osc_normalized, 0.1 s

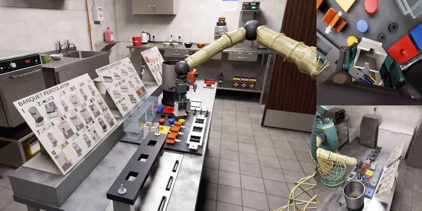R 766 -416 109, 0 0 -100, 44 -90 0, 65. Base. Camera 642 829 614, 19 -91 -38, -98 -21 0

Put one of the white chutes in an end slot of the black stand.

[0.004, 0.021, 0.106, 0.002, 0.001, -0.007, 0.04, 0.000, 0.000, 0.000]
